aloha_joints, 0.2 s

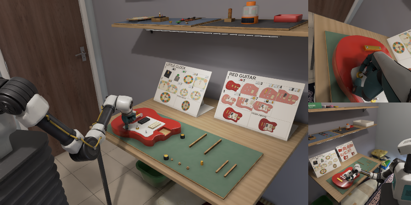R joints 22 17 92 30 -76 -18, 555 -285 832, 0 -1 -100, 94 33 0, 10, tips 18 29 106, 18 64 108, 7 44 74, -10 40 65, -21 39 60. Torso joints 348. Base. Camera -516 -793 1504, 87 27 -41, 27 -96 -8
[0.377, 0.305, 1.605, 0.517, -1.322, -0.314, 0.11, 0.018, 0.029, 0.106, 0.018, 0.064, 0.108, 0.007, 0.044, 0.074, -0.010, 0.040, 0.065, -0.021, 0.039, 0.060, 0.348, 0.000, 0.000, 0.000]

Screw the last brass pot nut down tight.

[0.503, 0.379, 1.430, 0.851, -1.465, -0.814, 0.10, 0.017, 0.031, 0.106, 0.018, 0.062, 0.108, 0.007, 0.044, 0.074, -0.010, 0.040, 0.066, -0.021, 0.039, 0.059, 0.348, 0.000, 0.000, 0.000]
